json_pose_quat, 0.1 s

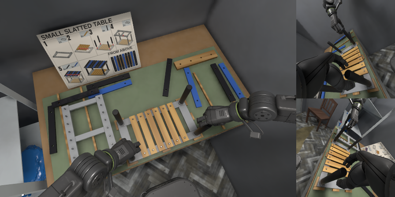R 442 -181 212, 0 0 -100, 39 92 0, 42, tips 12 12 105, 20 67 105, 5 67 105, -9 34 55, -18 33 50. L 442 137 214, 0 0 -100, -31 95 0, 43, tips 12 -11 105, 20 -67 106, 5 -67 105, -8 -34 55, -18 -33 50. Base. Camera 380 102 847, 35 -15 -92, -35 -94 2
{"right": {"position": [0.442, -0.181, 0.212], "rotation": [0.002, -0.197, -0.980, 0.002], "gripper": 0.042, "thumb": [0.012, 0.012, 0.105], "index": [0.020, 0.067, 0.105], "middle": [0.005, 0.067, 0.105], "ring": [-0.009, 0.034, 0.055], "little": [-0.018, 0.033, 0.050]}, "left": {"position": [0.442, 0.137, 0.214], "rotation": [0.002, -0.156, 0.988, 0.001], "gripper": 0.043, "thumb": [0.012, -0.011, 0.105], "index": [0.020, -0.067, 0.106], "middle": [0.005, -0.067, 0.105], "ring": [-0.008, -0.034, 0.055], "little": [-0.018, -0.033, 0.050]}, "base": [0.000, 0.000, 0.000]}

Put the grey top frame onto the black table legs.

{"right": {"position": [0.442, -0.180, 0.250], "rotation": [0.003, -0.175, -0.985, -0.001], "gripper": 0.043, "little": [-0.018, 0.033, 0.049]}, "left": {"position": [0.442, 0.137, 0.251], "rotation": [0.002, -0.168, 0.986, -0.001], "little": [-0.018, -0.033, 0.049]}}
